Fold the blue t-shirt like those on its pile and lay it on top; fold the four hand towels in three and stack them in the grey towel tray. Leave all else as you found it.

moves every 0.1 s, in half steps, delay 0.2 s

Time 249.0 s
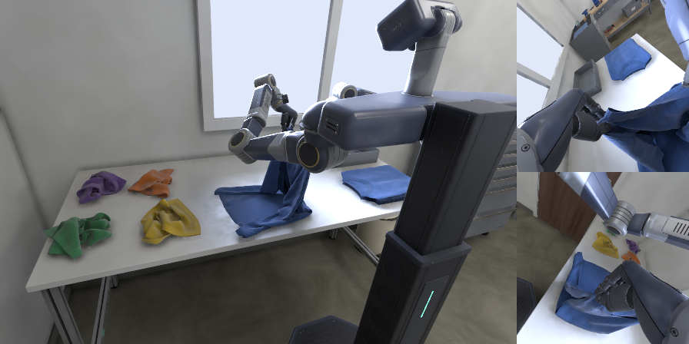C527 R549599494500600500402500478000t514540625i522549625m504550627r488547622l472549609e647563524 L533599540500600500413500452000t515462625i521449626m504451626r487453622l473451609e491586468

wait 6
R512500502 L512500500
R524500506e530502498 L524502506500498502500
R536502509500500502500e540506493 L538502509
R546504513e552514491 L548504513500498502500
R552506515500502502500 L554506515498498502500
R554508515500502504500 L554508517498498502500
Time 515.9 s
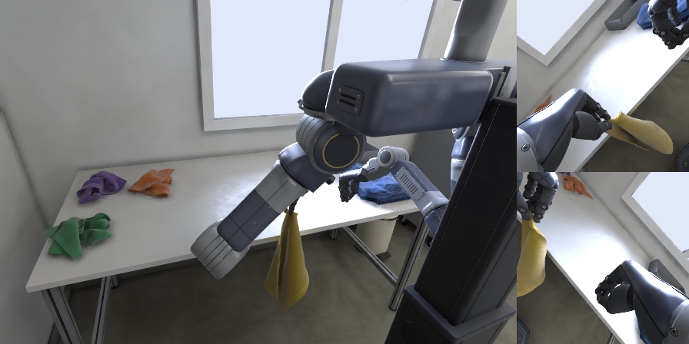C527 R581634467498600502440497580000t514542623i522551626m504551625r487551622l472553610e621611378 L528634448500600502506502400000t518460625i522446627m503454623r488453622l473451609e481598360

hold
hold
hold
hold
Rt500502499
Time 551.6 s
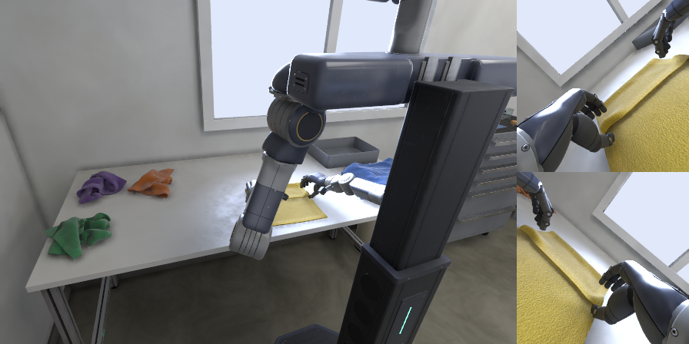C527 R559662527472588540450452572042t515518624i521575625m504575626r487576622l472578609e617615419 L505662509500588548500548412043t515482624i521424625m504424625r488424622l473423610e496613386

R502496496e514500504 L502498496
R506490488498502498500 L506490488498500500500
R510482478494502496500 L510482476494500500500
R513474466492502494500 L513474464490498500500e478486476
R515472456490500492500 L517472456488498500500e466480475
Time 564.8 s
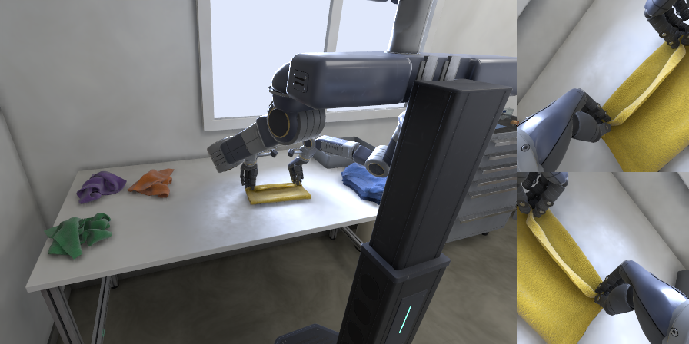C527 R549662547514597479448525582000t516538624i521551626m503548625r487547622l473549609e614603483 L497662532501597475502475403000t515464625i521449626m502450624r488453622l472451609e476585447

hold
hold
hold
L500500496
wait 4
R500498504t505538479i497478488m502493495r500503500l499503501 L500498502502500502500t505460479i497522490m503507496r499497500l499498500
R498498510504498502500t501515493i499498498m500509500r499512501l496514502 L498498508504502502500t502484493i499502498m502494500r499488501l497487502
R498498510504496504500t499486500i500521501m500526502r498528501l498526501 L498498510506504500500t500514500i500479500m500476501r499472501l498474501
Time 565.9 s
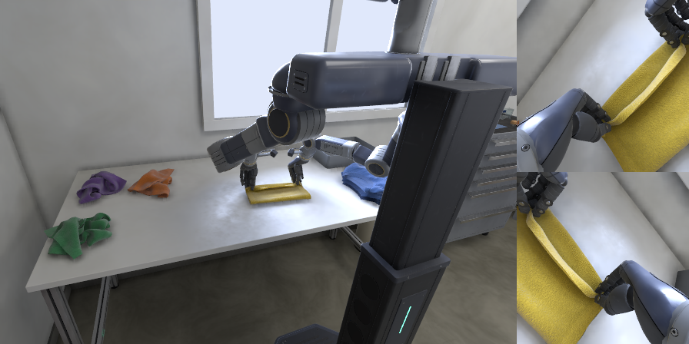C527 R549662547514597479448525582000t516538624i522551626m503548625r487548622l473549610e614603483 L497662532501597475502475403000t515464625i522449626m502449625r487452622l472450609e476585447

R500500508504496504500t499473501i499527500m500528501r500528501l500526500 L498498508506502500500t499526500i499473500m501473501r500473501l501473500
R498498508504498504500t500469501i499525498m502520500r501517499l502517499 L498498506504502502500t500528500i499477499m501478500r501484499l502482499
R498498506504498502500t500484500i500513498m501511499r502510498l502510498 L498498506504504502500t500515500i500486499r501490499l502490498
R498498504506498502500t500496500r501505499l502506499 L498498506506504500500t500504499i500495499l502495499
R498498504506498504500l501504499 L498498504506502500500m500499500
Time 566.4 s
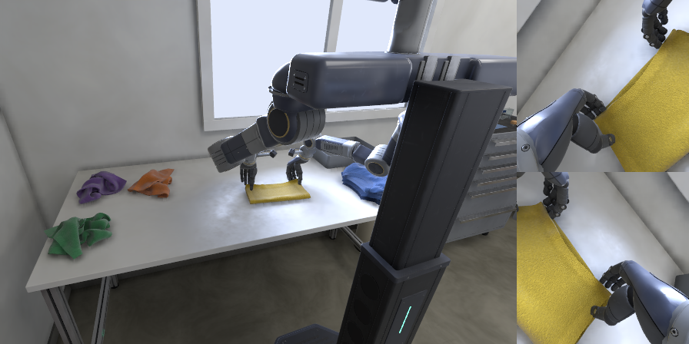C527 R549662550511598483445521581054t515511624i521581625m504579625r487579622l472580610e614603484 L496662536499598480499480402054t515488624i521421625m504419625r487422622l471419610e477585447

R498496504504496504500 L500494504506502500500t500499500
R498492506504496504500i500499501 L500492504506502500500m500501500
R500492506504498502500 L498492504504504500500
R500492504504498502500 L500492504504504500500
R498490504504496504500 L500492504506502500500
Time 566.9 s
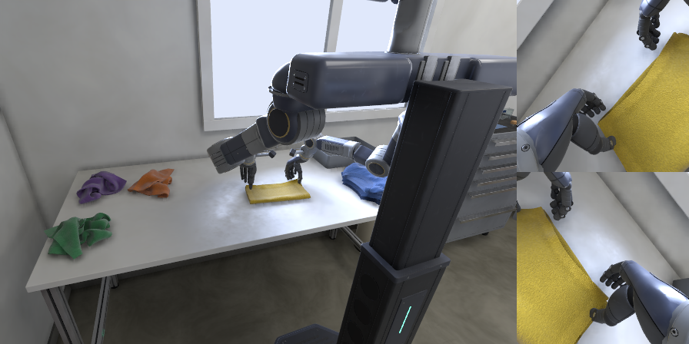C527 R548661552509599487443516580055t515512625i521581626m504582625r488582622l473584609e615603483 L495661538499599485497485401054t515488624i521419625m504419625r487418622l473416609e476585446

R498490502504496504500 L500490502506502500500
R500490502504498502500 L500488502506504500500
R500490502504498502500 L500490502
L500494500
L500496500502500500500
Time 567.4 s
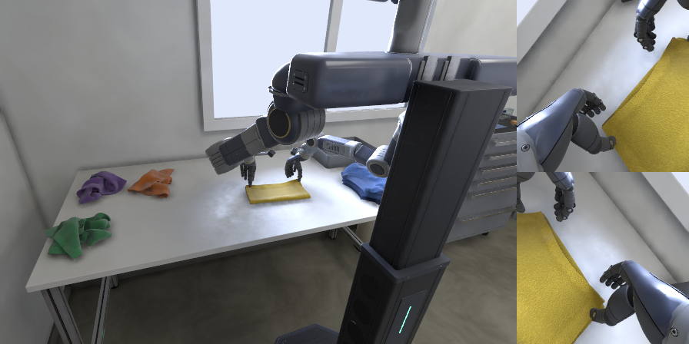C527 R547659554507599491440511579054t515512625i521581626m504582625r488582622l473584609e616603483 L495659539499599489494489401054t515488624i521419625m504419625r487418622l473416609e475586445

R502498498
hold
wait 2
R498500494502502502500t500504500i500498500m500499500r500497500l500497500 L508500498t500496500i500502500m500501500r500503500l500503500
R494504492504504502500t501518498i500491499m500495500 L514502502502502498500t501483498i500508499m500504499
R494508490504508502500t500506499i500497499m500498500 L518506502504504498500t500494500i500503500m500502500
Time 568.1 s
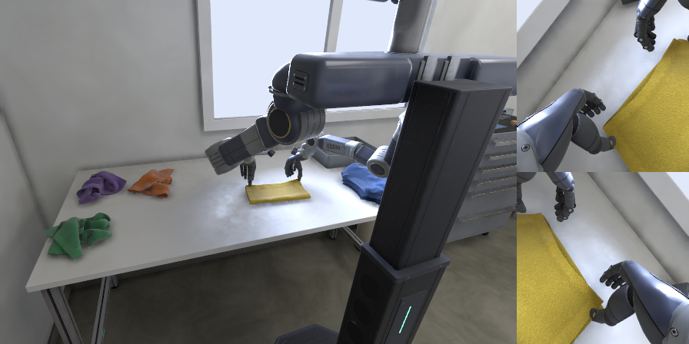C527 R547658554506599492440510579054t515512625i521581626m504582625r488582622l473584609e616604482 L495659539499600490494490401054t515488624i521419625m504419625r487418622l473416609e475586445

R492512490504508504500t500497500i500501500m500498500 L516510502506504500500t501483497i500510499m500506499
R496514494504506504500 L510514502t499508501i500498501m500500501
R500516496502504502500 L504516498502500500500
R500516498 L502514498e504500504
R500512498500502500500 L502512498t500504500i500498500m500499500e504498506
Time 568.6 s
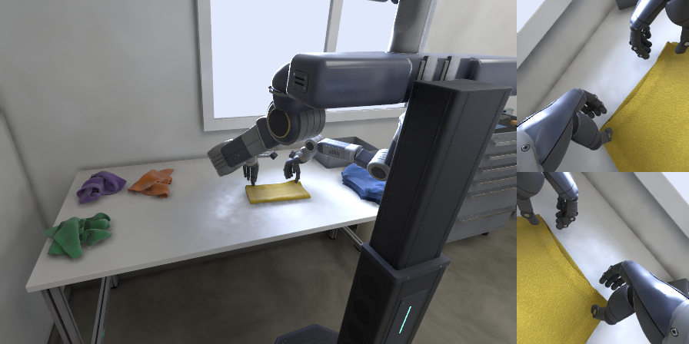C527 R545662552503600495444506583047t515516624i521578625m504578625r488579622l473581609e616606479 L498662541499600493492493401038t515477624i521425625m504423625r487421622l473419609e477588445

R500506498
hold
R502498498
hold
hold
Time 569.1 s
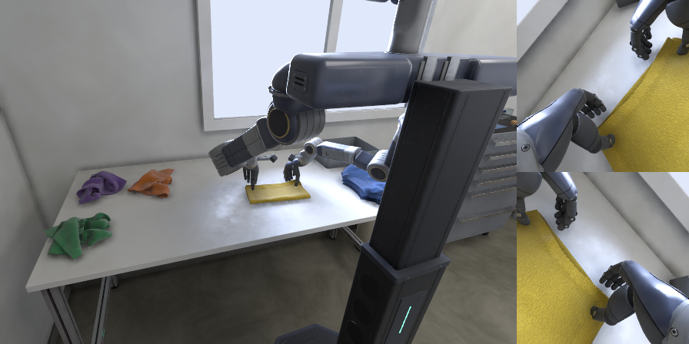C527 R545664552503600495445506584048t515515624i521578626m504578625r488579622l473581609e615606479 L499664541499600494492494401048t515485624i521422625m504421626r487421622l473419609e477588445

L502500498
R502500498
R502502498 L502504498
R502506498 L500506496
R500506498 L500506496
R500504498 L500506498
R502502498 L502506498
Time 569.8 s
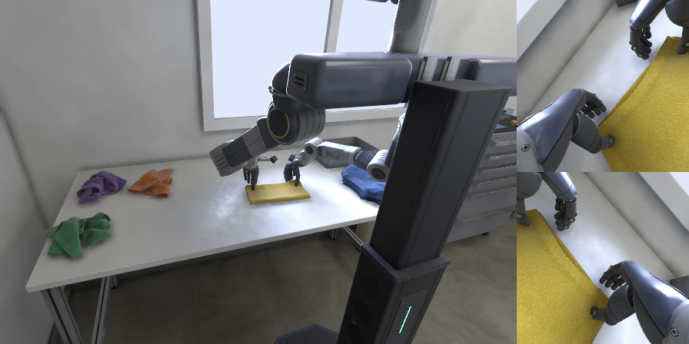C527 R545665552503600495445506584048t515515624i521578626m504578625r488579622l473581609e615606479 L499665540499600494492493401048t515484624i521422625m504421626r487421622l473419609e478588445

R502504498 L500506496
hold
Rt499500500
L500504498t501501500
hold
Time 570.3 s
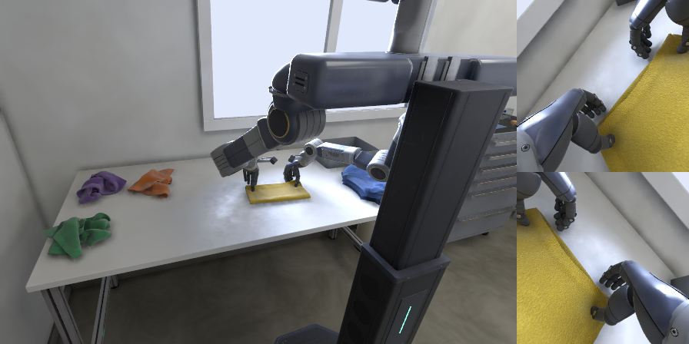C527 R545666552503600495445506584048t515516624i521578626m504578625r488579622l473581609e615606479 L499666540499600493492493401048t515484624i521422625m504421626r487421622l473419609e479588446

Rt499499500
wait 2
R502504498 L502504496
R502506498 L502506496t501501501
hold
Rt500500501 L500506496t501501501
R502506498 L500508496
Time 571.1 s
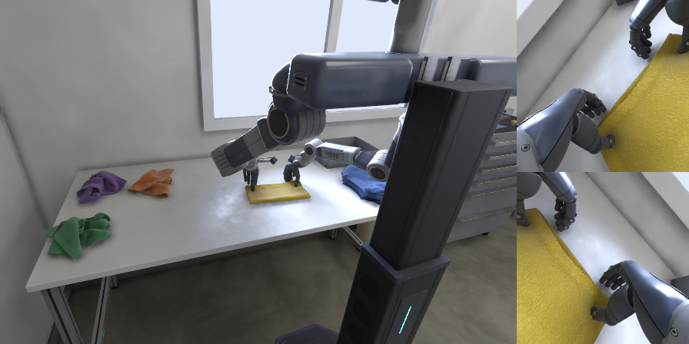C527 R545666552503600495445506584048t515515624i521578626m504578625r488579622l473581609e615606479 L499666541499600493492493401048t515485624i521422625m504421626r487421622l473419609e479588446

R502508498
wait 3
R504508494t500506500i500495500m500495500r500495500l500495500 Lt500495500i500505500m500505500r500506499l500504500
R506508492 L500506492
R506508492i500495500m500495500r500495500l500495500 L500506490i500505500m500505500r500505500
R506508492502500500500t500505499i500494500m500495500r500494500l500495500 L500506490t500495500i500505500m500505500r500504500l500503500
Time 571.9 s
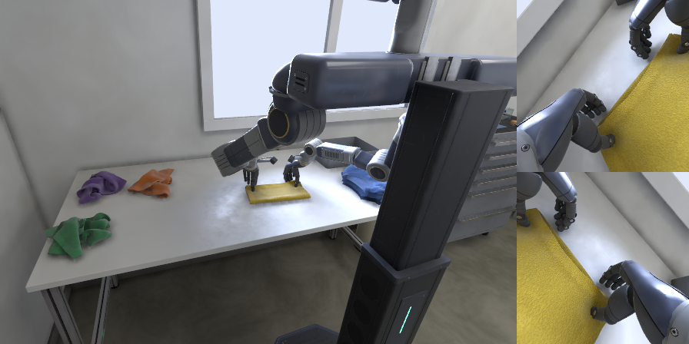C527 R545666552503600495445506583044t515517625i521576626m504575625r488576622l473578609e615606479 L499666540499600493492493401045t515484625i521425625m504424626r487425622l473422609e479588446

R506508492t500505500i500495500m500495500r500494500l500495500 L500506490t500495500i500505500m500505500r500505500l500504500
R506506492t500505500i500494500m500495500r500494500l500495500 L500506490t500495500i500505500m500505500r500505500
R506506492i500494500m500495500r500494500l500495500 L500506490t501495500i500505500m500505500r500505500l500504500
R506508492t500505500i500494500m500495500r500494500l500495500 L500508490t500495500i500505500m500505500r500505500l500504500
R506508492t500505500i500494500m500495500r500494500l500495500 L500508490t500495500i500505500m500506500r500505500l500504500
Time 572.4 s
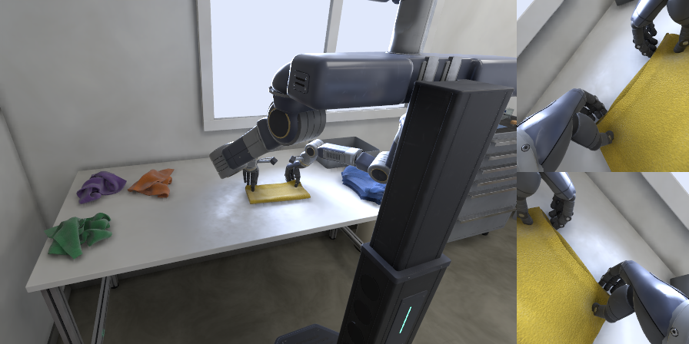C527 R546666551503600495445506584029t515523625i521567626m504567625r488567622l472570609e616607477 L499666539499600493492493401030t515477625i521432625m504432626r487432621l473427609e477589444

R506508492t500505500i500494500m500495500r500494500l500495500 L500506488t500495500i500506500m500506500r500505500l500505500
R508508492t500505500i500493500m500495500r500494500l500495500 L498508488t501495500i500506500m500506500r500505500l500505500
R508508492t500505500i500493499m500495500r500494500l500495500 L498508490t501495500i500507500m500506500r500505500l500505500
R508508490t500506500i500491499m500495500r500494499l500495500 L498508490t500495500i500508499m500506499r500505500l500506500
R508510490t500506500i500491499m500495500r500494499l500495500 L498508488500500500500t500494500i500509499m500507499r500505500l500506500
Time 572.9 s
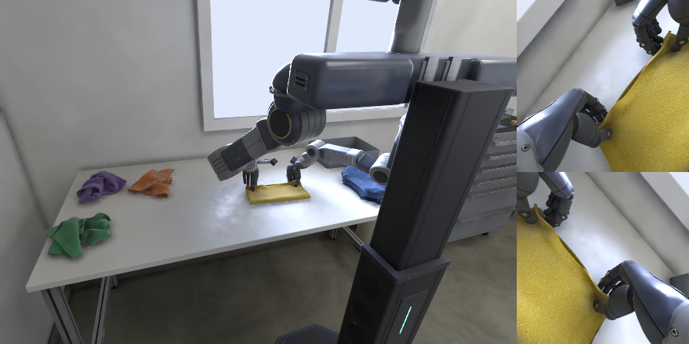C527 R547665549503600495445505584015t515529625i521560627m504559625r488558622l472562609e617608476 L499666537500600494492494401017t515471625i521438626m504440626r487440622l472434610e476590442

Rt500507500m500494500r500495500l500495500 L498508488t500493500i500509499m500507499r500505500l500506500
R506510494t500502499i499497498m500494499r500495500l500495500 Lt500495500i500504499r500505500l500506500
Rt500502499m500493499r500495500l500495500 L498508494t500496499i500504498m500502499r500506500l500507500
R506510496m500492499l500494500 L498508494t502479493i499515495m500507497r500506500l500508500
Rt500504499i500497499m500495499r500498500 L498506494t504463483i498524490m501512494
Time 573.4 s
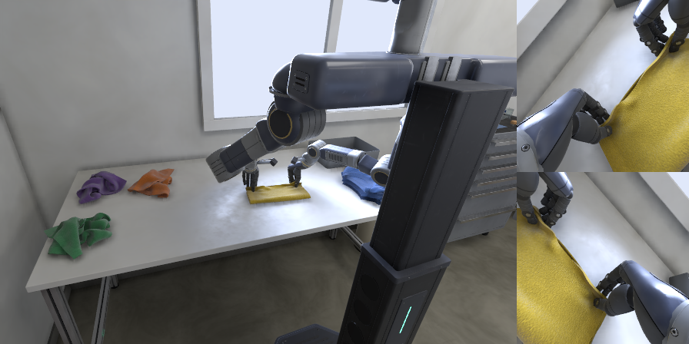C527 R548665548503600496445505583009t515531625i522557627m504554626r488549622l472554609e617609475 L499666536500600494492494401009t515468626i522443627m504445627r487448622l472444610e476590441

Rt501521494i499488496m501494496 Lt506454474i497529486m501515492
Rt503536485i498480492m502490494l501499500
Rt505545475i498474488m502487492
Ri499474487m501486492 Lt506456475i498528486
Rt506542476 Li497529486
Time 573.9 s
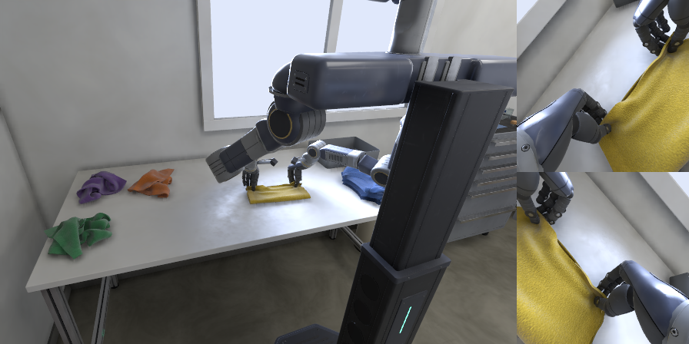C527 R548665548503600496445505583003t516536624i518554626m504552626r487547622l472549609e617609475 L499666536500600494491494401002t515464624i521446626m502447625r487453622l472451610e476590441

Rt505542476i499474487m504486493
Rt504543476i498473487 Lt506456474m503514493
Rt504543475i497473487
Rt504544475i498472487m504486493 Lt505455474
R504506496 L498506494
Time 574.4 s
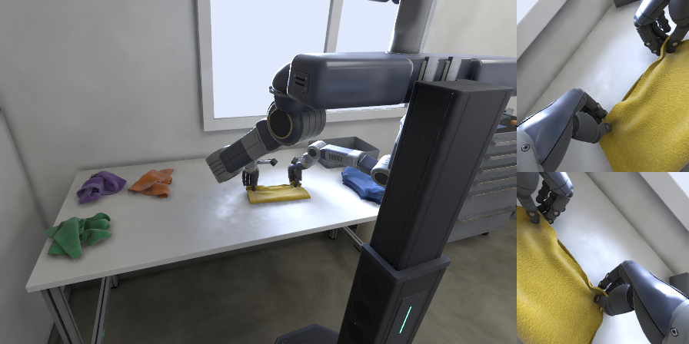C527 R548665548503600496445505583001t517536624i521554626m501550626r488547622l473549609e617609475 L499666536500600494492494401002t518464625i522446627m507448625r487453622l472451610e476590441

R504502494i497472486m504486492 L498500494
R506494494m503485492 L500492492
R506482494t504544474 L500480492
R506472492 L500470490
R506466492 L500464490
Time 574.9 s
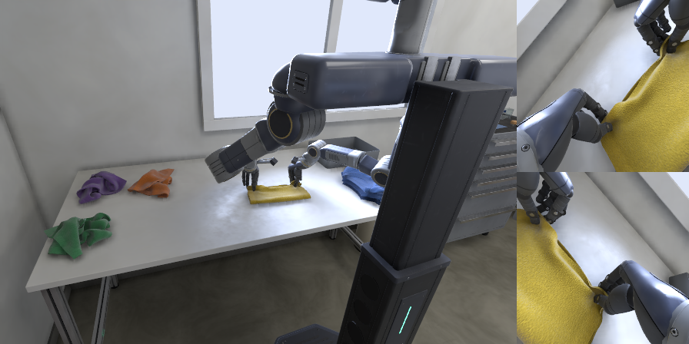C527 R548664548503600495445506583000t518537625i522554627m503550627r488547622l473549609e618609474 L499664535500600494492494401002t518464625i523446627m509448626r487453622l472451610e475590439

R504466492498500498500 L500464492
R504472494 L502470494
R504478498 L500478496
R504488498 L500488496
hold
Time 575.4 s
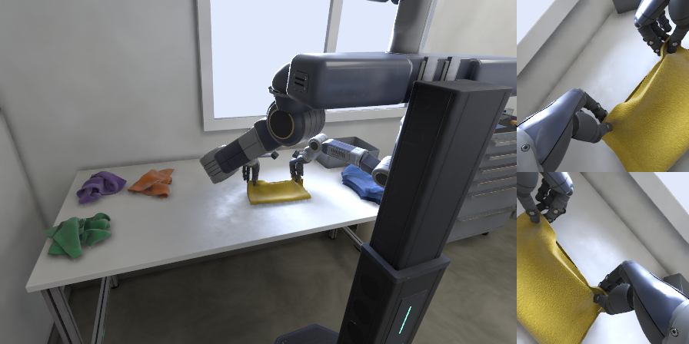C527 R549656546504600495445507583000t518537625i522554627m504550627r488547622l473549609e619609474 L499656534500600494492494401002t518464625i523446627m509448626r487453622l472451610e472589437

L500498498500500502500
hold
hold
R506488502 L504490498
R510476506502498502500 L508478498502498500500
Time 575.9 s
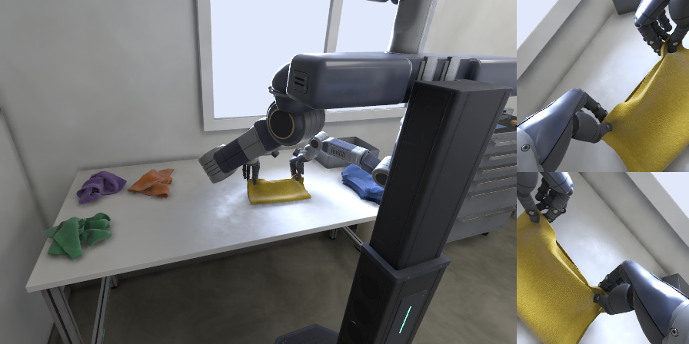C527 R549655546504600494445507583000t518537625i522554627m504550627r488547622l473549609e619609474 L499655534499600494492494401002t518464625i523446627m509448626r487453622l472451610e472589437

R514466508502496502500 L514464498502494500500e494488504
R518458508502494502500 L518456498502494500500e492486506
R520448512504494502500 L522450498504494500500e494488506
R522446512502494502500 L524448498504492500500
R522444512502492502500 L524446500504492500500
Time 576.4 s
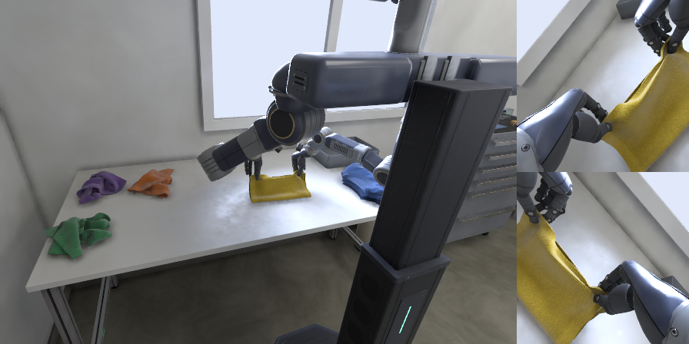C527 R552647548502600496443504582000t518537625i522554627m504550627r488547622l473549609e621609474 L503647534500600496495496400002t518464625i523446627m509447626r487453622l472451610e470587438

R520444512504492502500 L524446500504494500500
R520444512504492502500 L524444498504494500500
R522446510502492502500 L526444498504492500500
R522444510502494504500 L526446498502492500500e500482520
R520444512502494504500 L524446498502494500500e498478522
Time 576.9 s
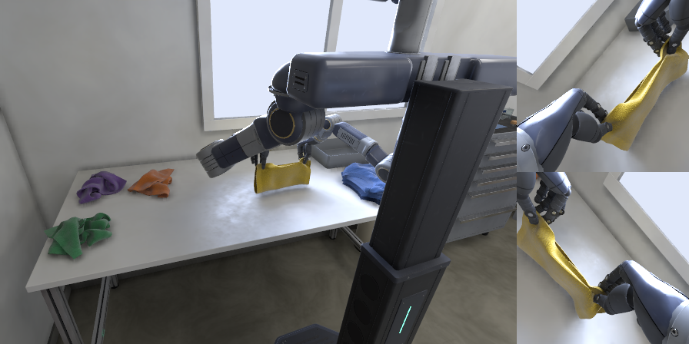C527 R557632552500600500437500577000t518537625i522554627m504550627r488547622l473549609e624606478 L509632534500600500502500400002t518464625i523446627m509447626r487453622l472451610e470584440

R520446512502492502500 L524446498504494500500e500482520
R520446510504492502500 L524446498504494500500e504482522
R520448510504494502500 L522450498504494500500
R518452508502494502500 L520454498504494500500
R514462506e512482522 L518462498502494500500
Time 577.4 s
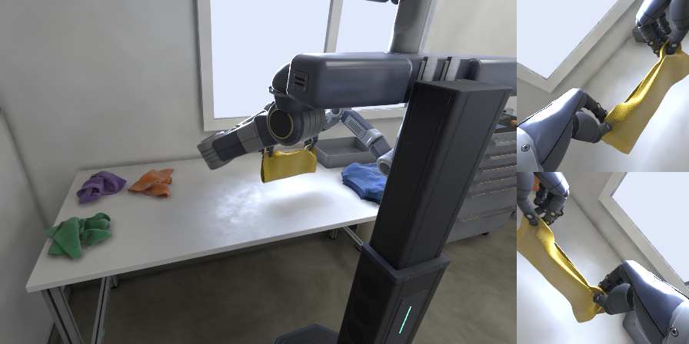C527 R562618555497600503432496573000t519537625i522554627m504550627r488547622l473549609e626603483 L516617534500600503509503400002t518464625i523446627m509447626r487453622l472451610e470579445

R510472504502496502500 L512472498
R506486502 L506486498
hold
hold
hold
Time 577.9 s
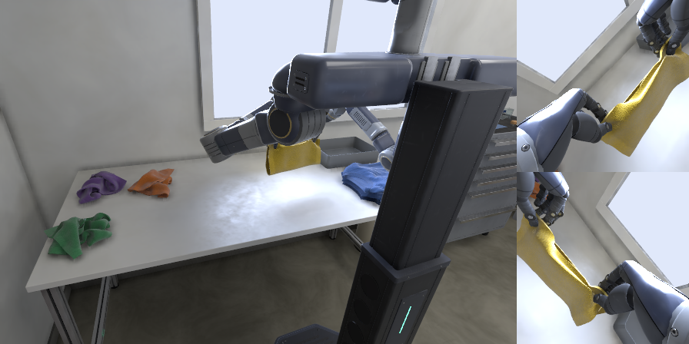C527 R565610557496600504429494571000t519537625i522554627m504550627r488547622l473549609e628600486 L519610534500600504512504401002t518464625i523446627m509447626r487453622l472451610e471577448

hold
L500498496
hold
hold
B502497500
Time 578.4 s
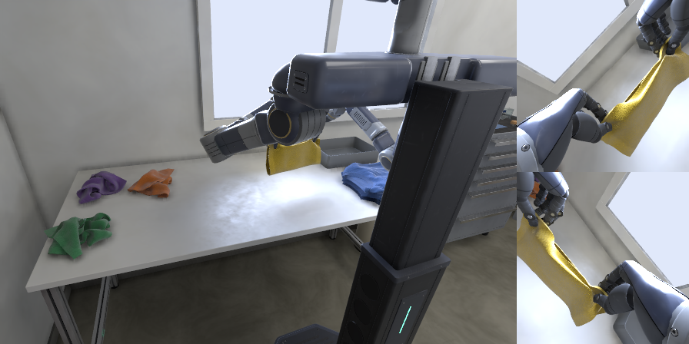C527 R565610557496600504429494571000t519537625i522554627m504550627r488547622l473549609e628600486 L519610534500600504512504401002t518464625i523446627m509447626r487453622l472451610e471577448

B506491499
B511483497
B515475496
B519467495
B523460494
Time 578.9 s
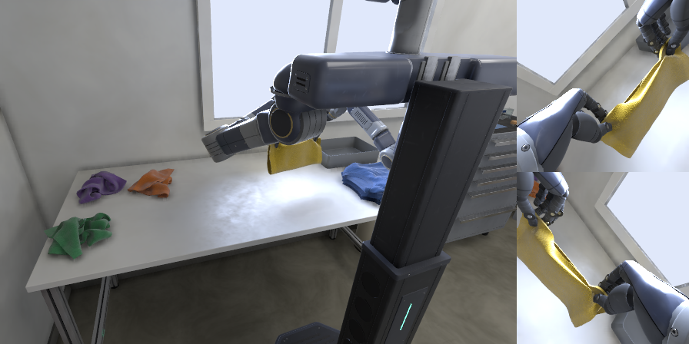C527 R569610561496600504430494571000t519537625i522554627m504550627r488547622l473549609e634600492 L523610539500600505512505401002t518464625i523446627m509447626r487453622l472451610e476577455

B527455493
B529451492
B531447491
B533444491
B535443491
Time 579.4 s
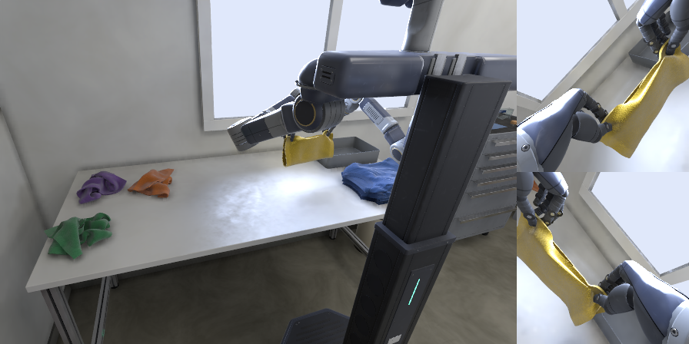C527 R591610584496600504432494573000t519537625i522554627m504550627r488547622l473549609e655600513 L545610562500600504509504400002t518464625i523446627m509447626r487453622l472451610e496577481

B535442491
B534442491
B534443491
B533445492
L498498496 B530449492
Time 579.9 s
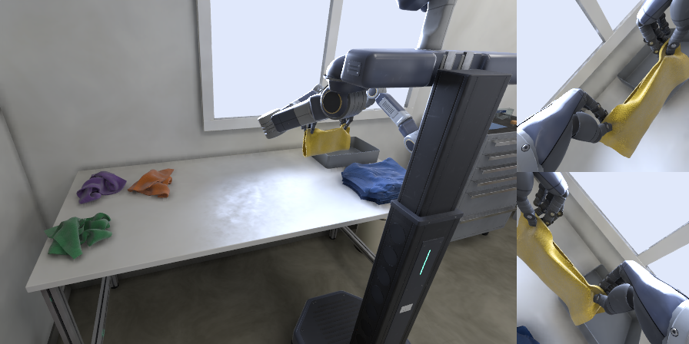C527 R621610612496600504434495575000t519537625i522554627m504550627r488547622l473549609e682600539 L574610592500600504506504400002t518464625i523446627m509447626r487453622l472451610e523577512

B527454493
B524459493
R496496494500500498500 B521465494
B517472496
B513479497
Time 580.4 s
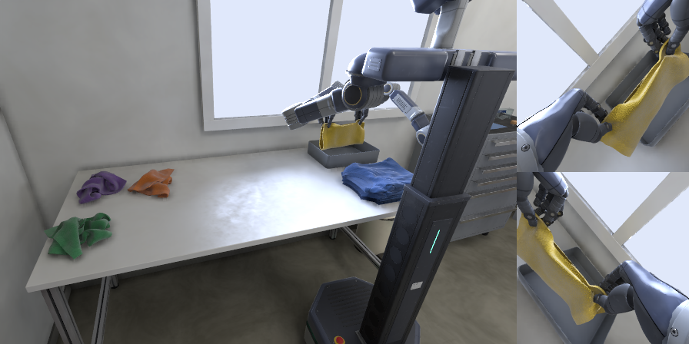C527 R647610634496600504437495577000t519537625i522554627m504550627r488547622l473549609e704600558 L599610616500600504503504400002t518464625i523446627m509447626r487453622l472451610e544577536

B508487498
B504494499
hold
hold
hold
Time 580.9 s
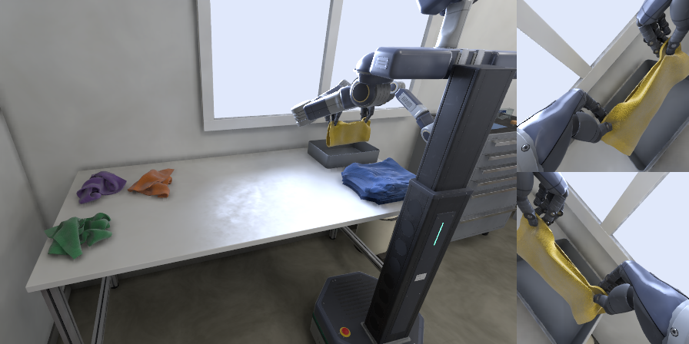C527 R654610641497600504437495578000t519537625i522554627m504550627r488547622l473549609e710600564 L606610623500600504502504400002t518464625i523446627m509447626r487453622l472451610e549578542

hold
hold
hold
R500498496
hold
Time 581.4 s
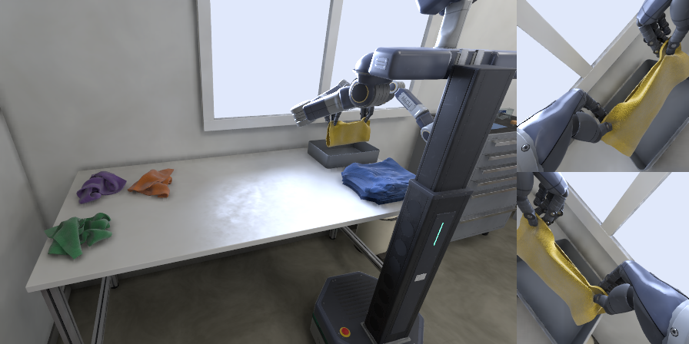C527 R654610641497600504437495578000t519537625i522554627m504550627r488547622l473549609e710600564 L606610623500600504502504400002t518464625i523446627m509447626r487453622l472451610e549577542

R498502496 L498502496
R500514498e500514502 L500516496e500516500
R500532498e500532504 L500532498e502534502
R502544498e500542502 L500544498e502544502
R500546498e498542500 L500546498e502544500
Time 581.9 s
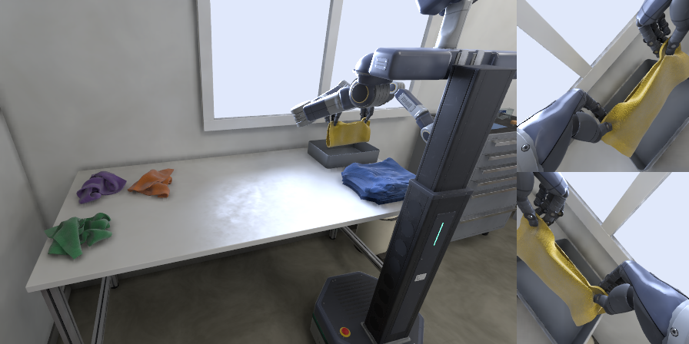C527 R654613640497600504437495578000t519537625i522554627m504550627r488547622l473549609e710604563 L606613623500600504502504400002t518464625i523446627m509447626r487453622l472451610e549581542

R500542498e498540500 L500542498e502542500
R500530498e500536506 L498530496e500536502
R500514498e500520508 L500514496e500520504
hold
L500498498
